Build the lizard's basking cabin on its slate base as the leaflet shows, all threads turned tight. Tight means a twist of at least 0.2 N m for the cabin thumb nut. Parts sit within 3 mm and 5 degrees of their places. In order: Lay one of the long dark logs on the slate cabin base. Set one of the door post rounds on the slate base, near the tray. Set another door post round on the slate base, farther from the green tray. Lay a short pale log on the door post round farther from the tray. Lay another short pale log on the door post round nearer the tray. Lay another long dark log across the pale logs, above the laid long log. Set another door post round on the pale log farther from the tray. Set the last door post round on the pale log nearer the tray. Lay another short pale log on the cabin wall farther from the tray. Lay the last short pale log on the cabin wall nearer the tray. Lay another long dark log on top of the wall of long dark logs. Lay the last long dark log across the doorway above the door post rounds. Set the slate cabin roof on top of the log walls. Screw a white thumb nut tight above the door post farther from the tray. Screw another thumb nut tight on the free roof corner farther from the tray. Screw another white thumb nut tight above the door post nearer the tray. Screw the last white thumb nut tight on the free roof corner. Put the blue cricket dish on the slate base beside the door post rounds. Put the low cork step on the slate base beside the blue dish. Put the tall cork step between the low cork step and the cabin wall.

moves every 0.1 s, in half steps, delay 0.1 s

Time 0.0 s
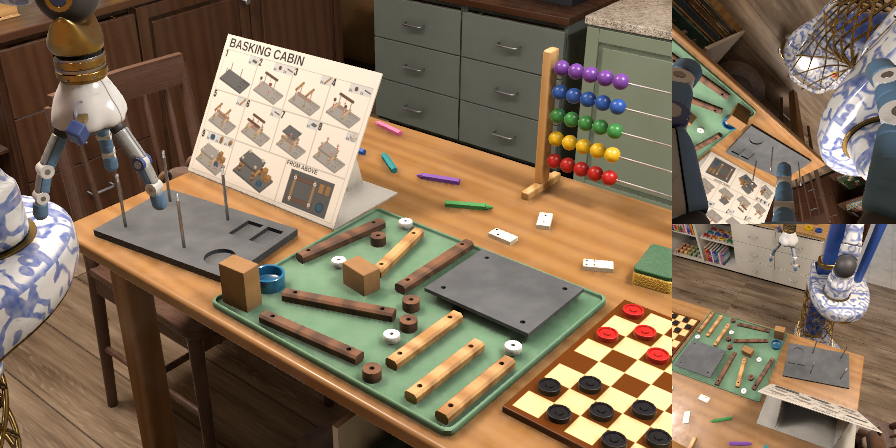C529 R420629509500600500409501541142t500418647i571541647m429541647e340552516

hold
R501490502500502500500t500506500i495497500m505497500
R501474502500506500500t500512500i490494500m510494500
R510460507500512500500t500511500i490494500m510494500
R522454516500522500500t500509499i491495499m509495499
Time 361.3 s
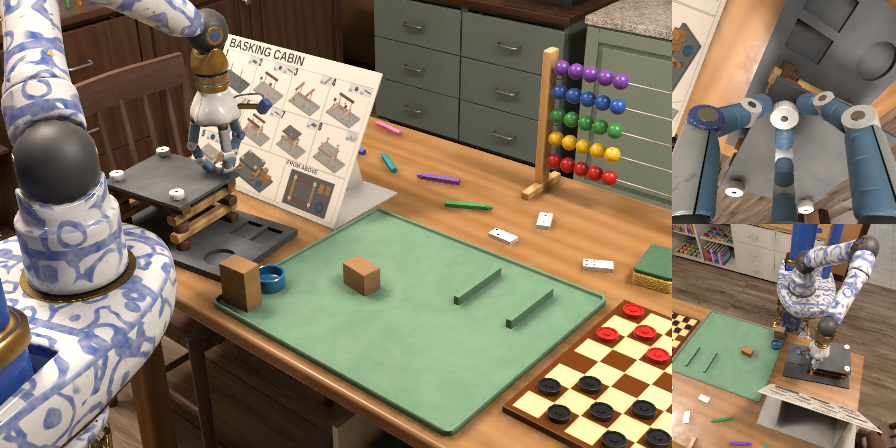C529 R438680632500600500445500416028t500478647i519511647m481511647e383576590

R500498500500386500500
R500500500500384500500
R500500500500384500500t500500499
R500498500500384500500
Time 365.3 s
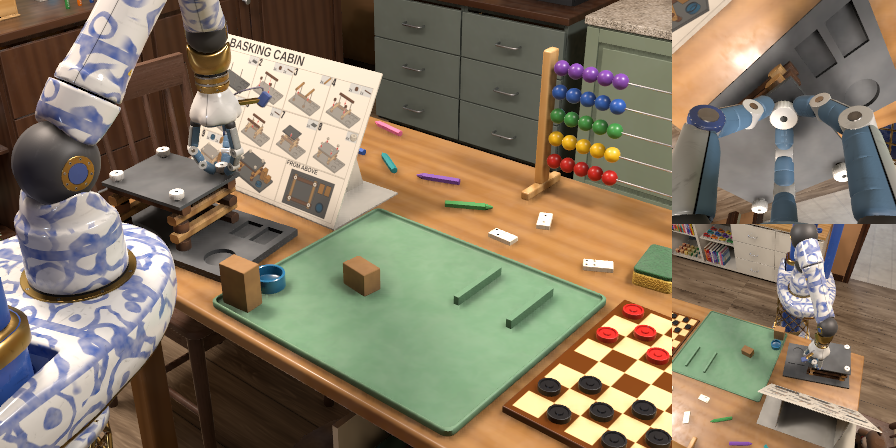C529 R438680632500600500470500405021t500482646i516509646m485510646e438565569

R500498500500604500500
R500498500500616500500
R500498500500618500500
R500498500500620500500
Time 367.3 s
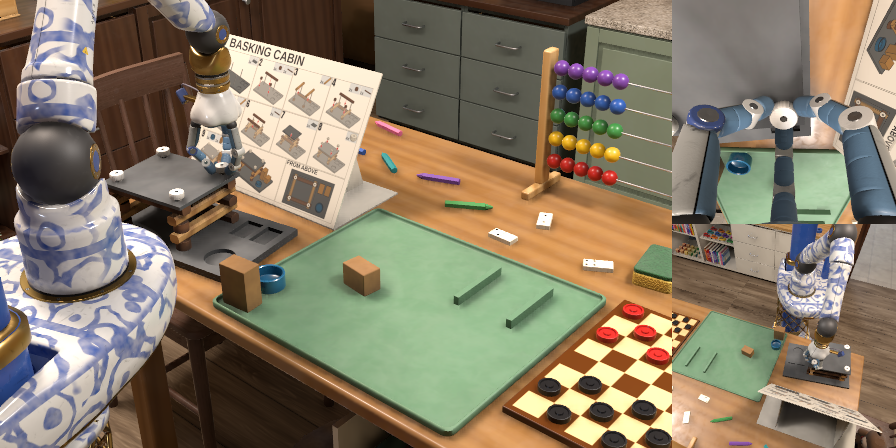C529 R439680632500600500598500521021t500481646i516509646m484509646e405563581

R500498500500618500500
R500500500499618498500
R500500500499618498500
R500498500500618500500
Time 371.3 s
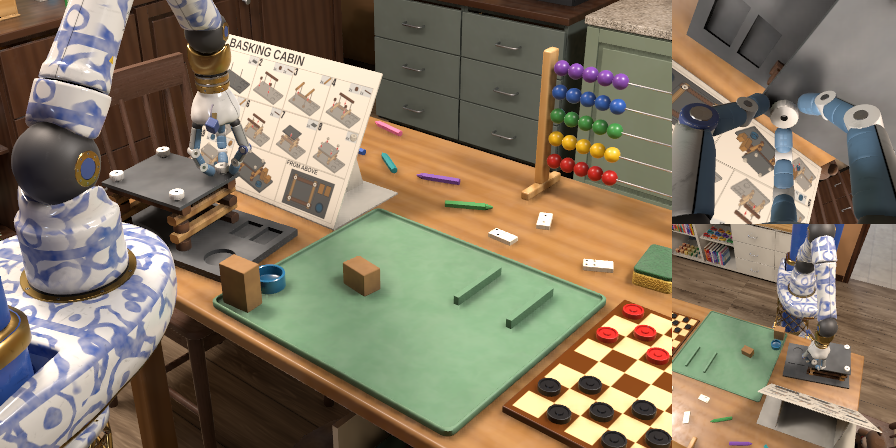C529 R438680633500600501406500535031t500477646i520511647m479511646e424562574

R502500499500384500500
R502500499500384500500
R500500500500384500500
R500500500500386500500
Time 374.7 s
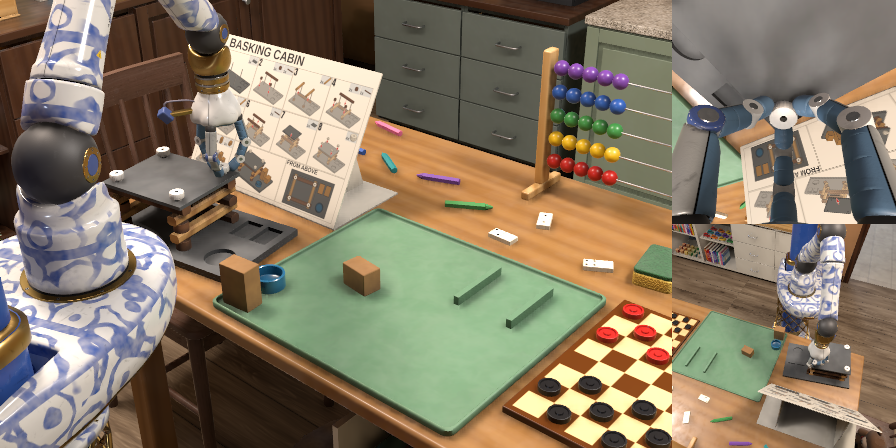C529 R438680632500600501527499596020t500481646i516508647m484509646e414562577

R500498500500618500500
R500498500500618500500
R499498498500616500500
R499498498500618500500e461510514
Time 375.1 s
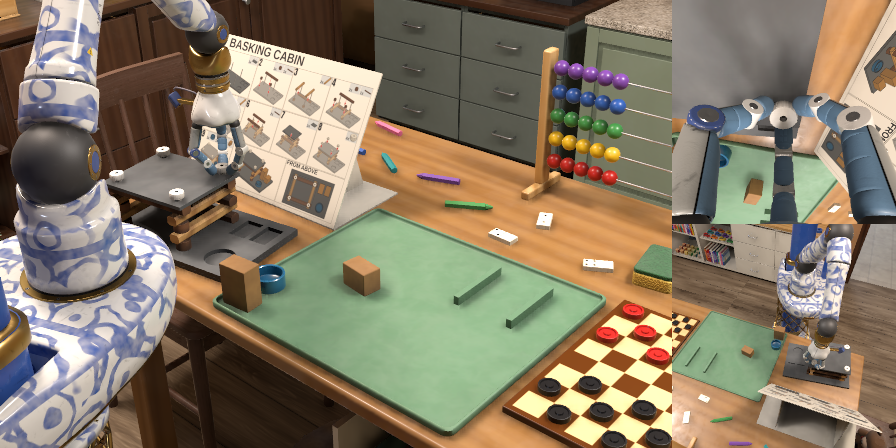C529 R439680632500600500591500542020t500481646i516508647m484509646e408563580

R500498500500618500500
R500498500500618500500
R500498500500616500500
R499498498500618500500
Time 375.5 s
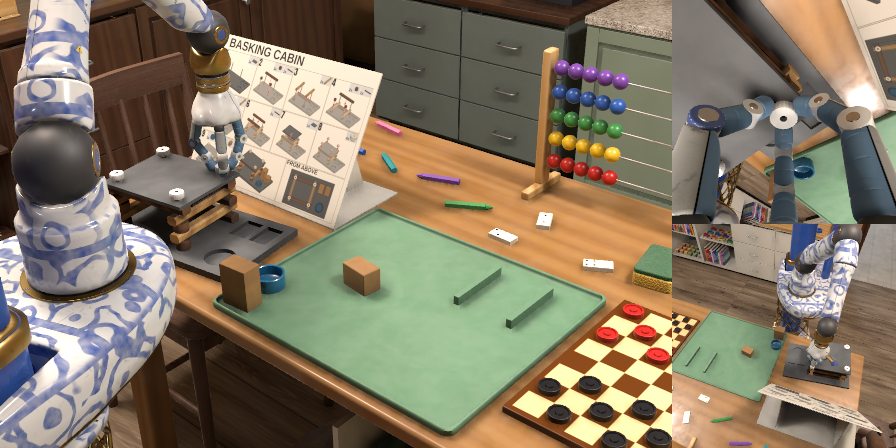C529 R439680632500600500591500459021t500481646i515509647m484509646e400565583

R500498500499618498500
R500498500499618498500
R500498500500618500500
R500498500500618500500
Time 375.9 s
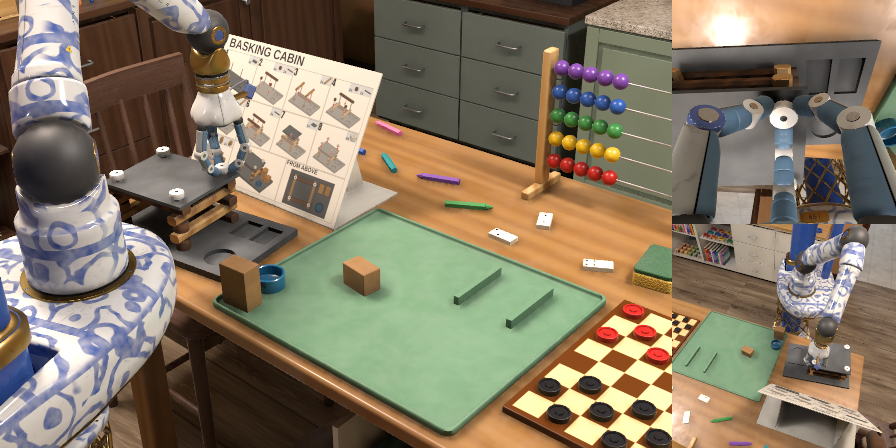C529 R439680632500600500529500404021t500481646i516509647m484509647e393569586

R500500500500618500500
R500498500500606500500t500504498i494497497m505496497e464526515
R500498500500588500500t500499500i499500500m500500501
R500498500499558498500i501501500m499501500
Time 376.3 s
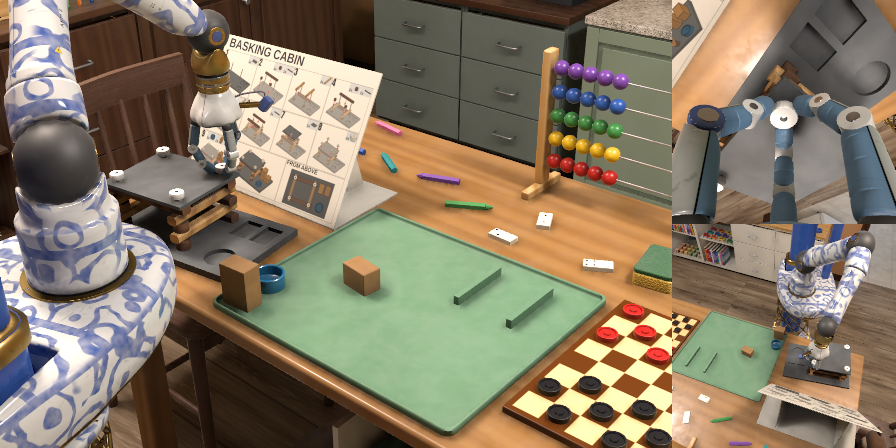C529 R439680632500600500442500418021t500481646i516509647m484509647e384575589

R500498500499522498500t500498500i501501500m499501500
R500500500500484500500t500498500i501501500m498500500
R500500500500454500500t500497500i502502500m497501500
R502500499500428500500t500499500
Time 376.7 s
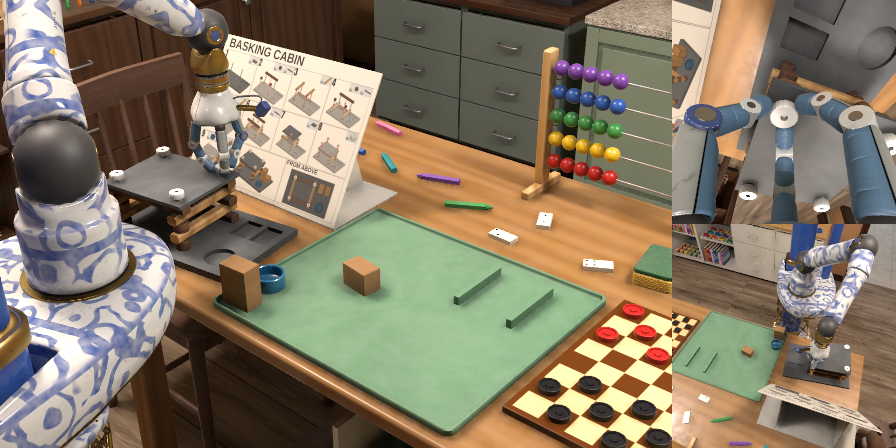C529 R438680632500600500432500426025t500479646i518510647m482511647e384575590

R500500500500404500500i503502499
R500500500500388500500i502501499
R499498498500384500500t500499500
R500498500500384500500
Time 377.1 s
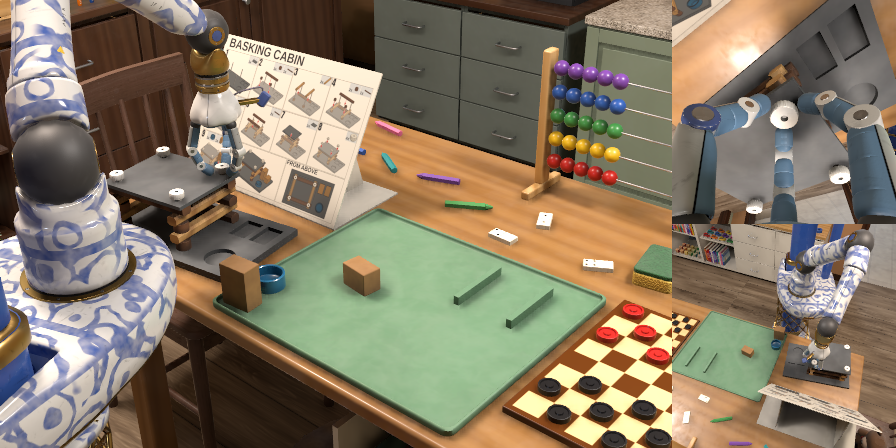C529 R439680632501600500491500400030t500478646i520512647m480511647e389571587

R500498500500384500500
R500500500500386500500
R502500499500384500500
R500498500498384501500
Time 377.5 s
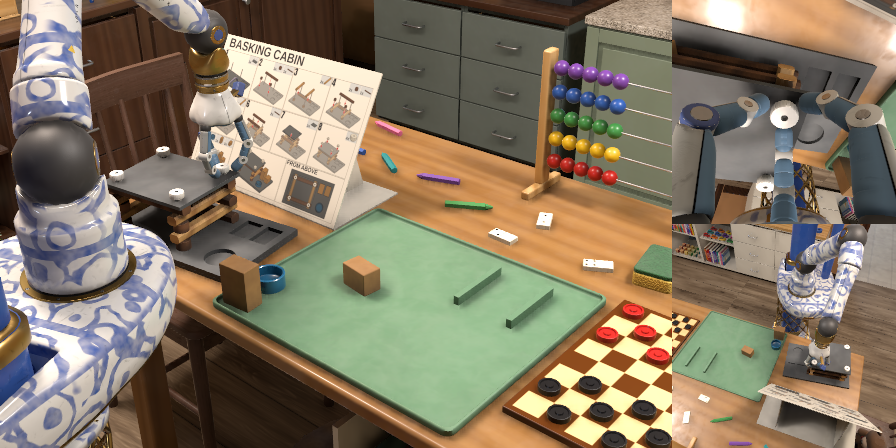C529 R438680632501600500569499427031t500477646i521512646m480512647e397566584

R500500500498384501500
R500500500501386502500
R502500499501384502500
R500498500500384500500
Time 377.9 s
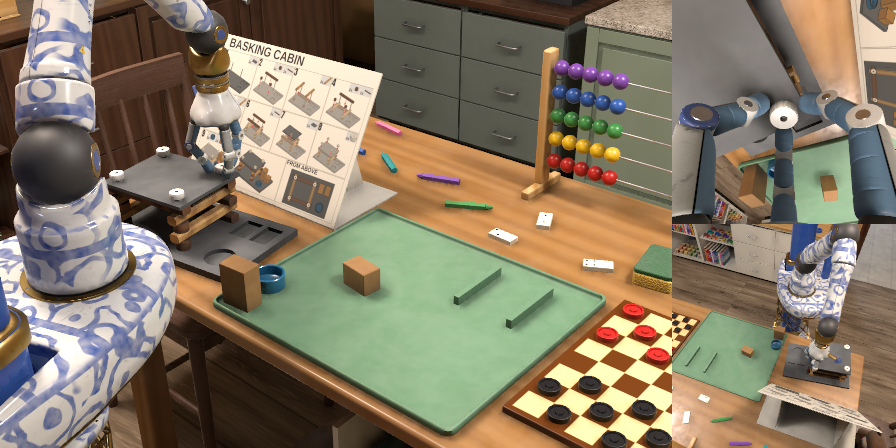C529 R438680632501600500600499503031t500477646i521512646m480512647e404564581

R500498500500384500500
R500500500498384501500
R500500500498384501500
R500500500500386500500e524498492
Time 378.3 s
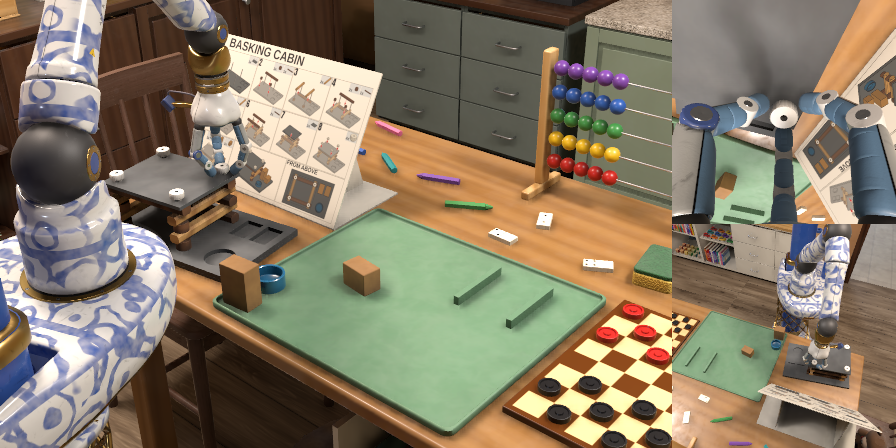C529 R438680632500600500555500583031t500477646i521512646m480512647e413562578

R500498500500384500500
R500498500500384500500
R500500500500382500500
R502500499500384500500
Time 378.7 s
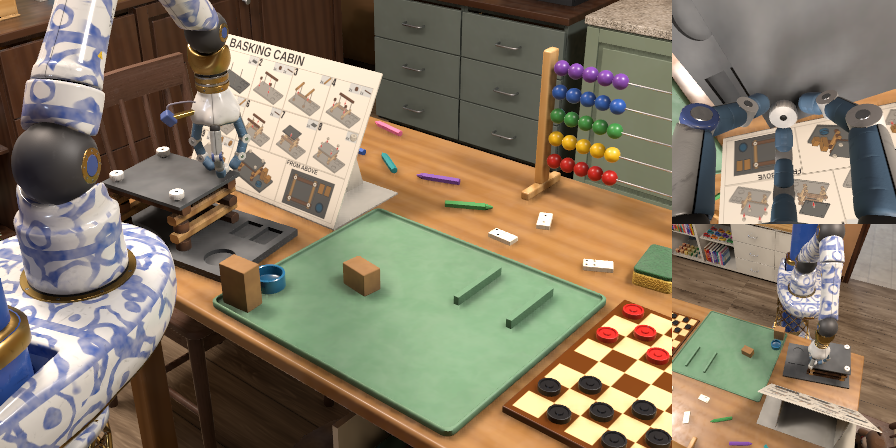C529 R438680633500600500485500599031t500477646i521512646m480512647e417562576

R500500500498384501500
R500500500498384501500
R500500500500384500500
R499500498500384500500
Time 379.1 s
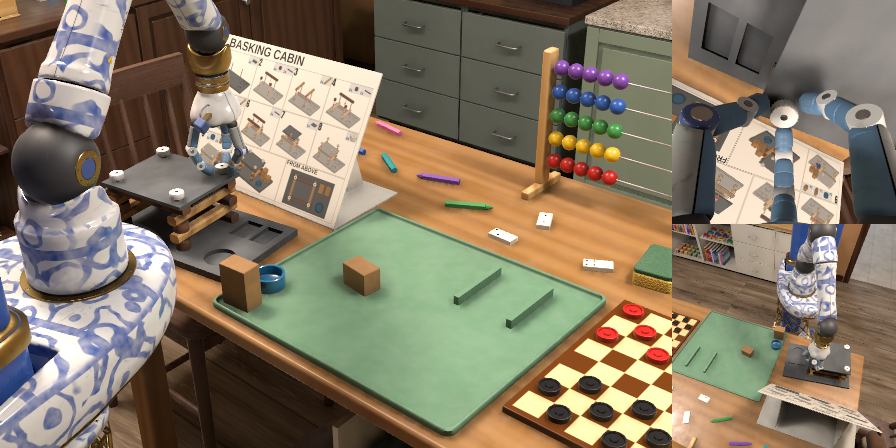C529 R438680632500600500416500554031t500477646i521512646m480512647e424562574

R499500498500384500500
R500500500500384500500
R500498500500386500500
R500500500500384500500
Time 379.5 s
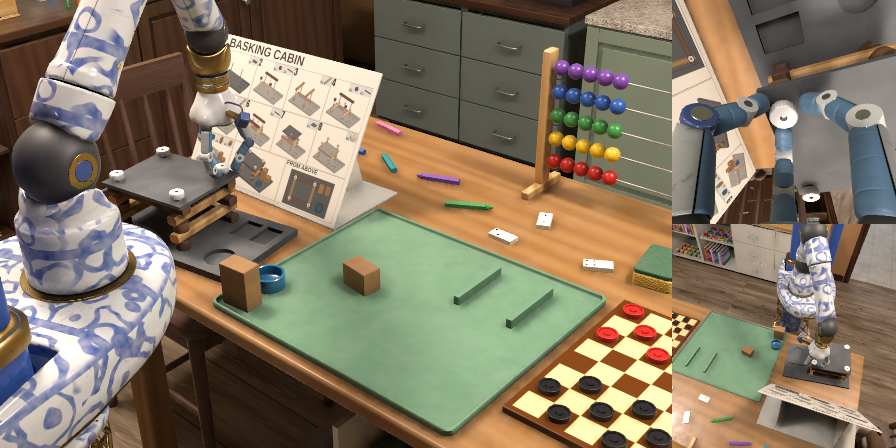C529 R438680632500600500404500473031t500477646i521512646m480512647e431563572

R500500500500384500500
R500500500501394502500
R500500500501414502500
R502500499500440500500t500504500i496498500m506497499
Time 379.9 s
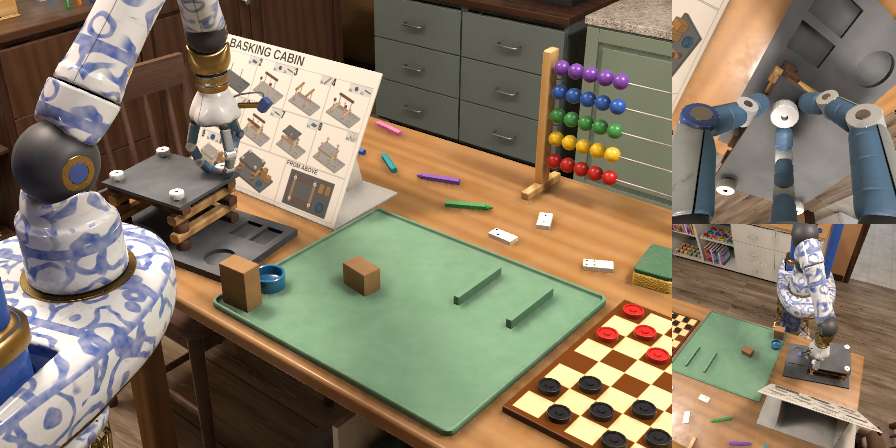C529 R438680633500600501454501411031t500477646i521512646m480512647e438565569

R500500500500468500500
R500500500500488500500t500504500i496498500
Rt500504500i496498500m500500499
R500500500500500500500t500499500i496498500
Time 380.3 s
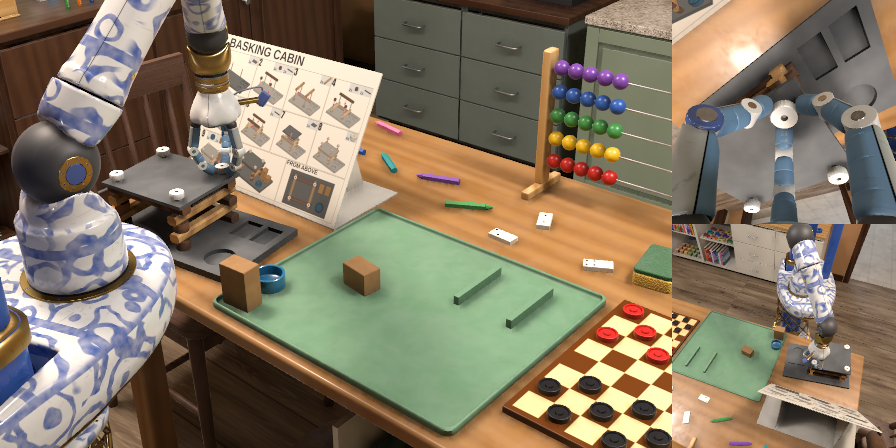C529 R438680632500600501482501402024t500480646i518510646m483510647e441566568

Rt500501499i497499498m504498498
Rt500505498i494496497m509495497
R500498500500514500500t500510496i488493493m514492494
R500498500500538500500t500516493i480489488m521488488
R500498500500568500500t500517491i477488485m523486485
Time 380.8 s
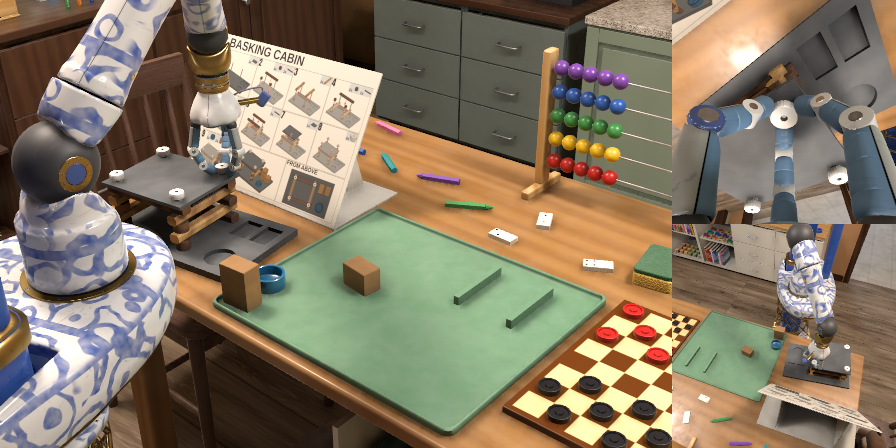C529 R438680632500600500479500402021t500482646i516509646m484509646e440566569

R500498500500596500500i477488486
R500498500500614500500t500519490i475487484m525484483
R500498500500620500500t500521488i472485481m527483480
R500498500500620500500t500523486i469484478m530482477
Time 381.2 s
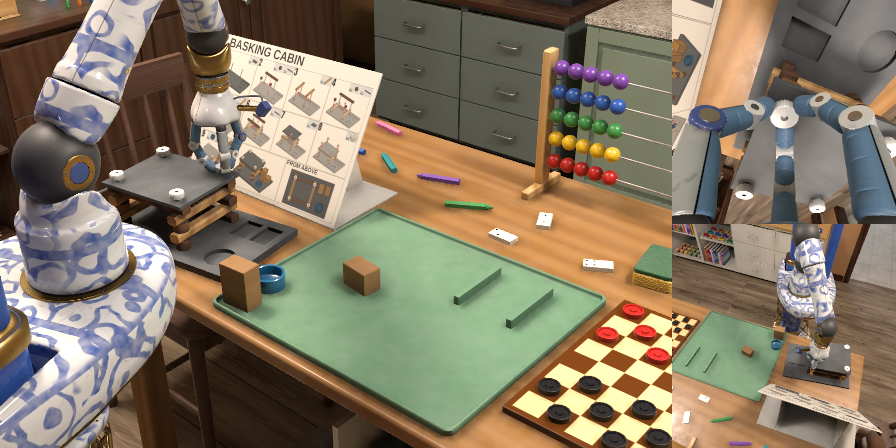C529 R438680633500600501425500434019t500483646i516508646m486509646e435564570

R500498500500620500500
R500498500500622500500
R499498498500622500500m529481477
R499498498500622500500
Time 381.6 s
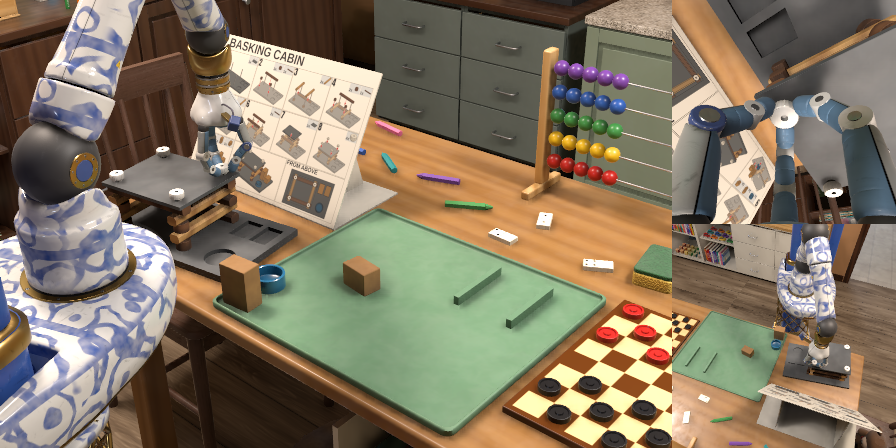C529 R438680633500600501401500515019t500483645i516508646m486510646e428563573

R500498500500620500500
R500498500498620501500
R500498500498622501500
R500498500500620500500
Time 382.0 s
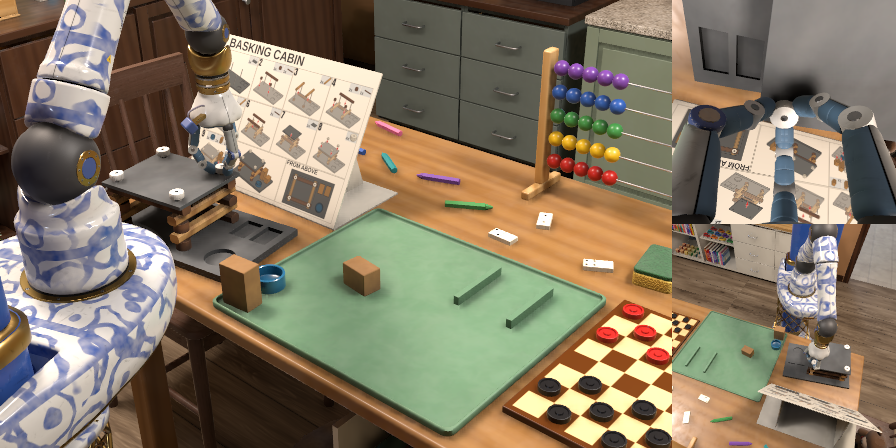C529 R438680632500600501450499586019t500483645i515508646m486509646e422562575

R500496500499622498500
R500498500500622500500
R500498500500620500500
R500496500500620500500
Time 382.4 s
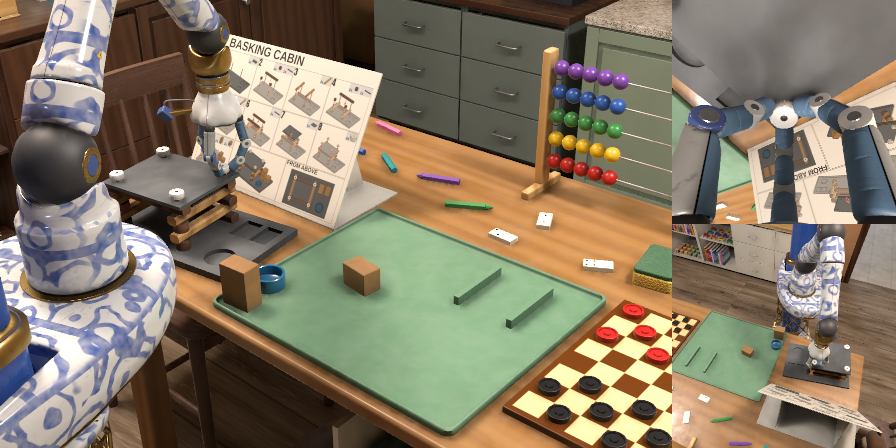C529 R438680632500600500534500594019t500483645i515508646m486509646e415562577

R500498500500622500500
R500498500500620500500
R500496500500620500500i470485479
R500496500499620498500e458510514
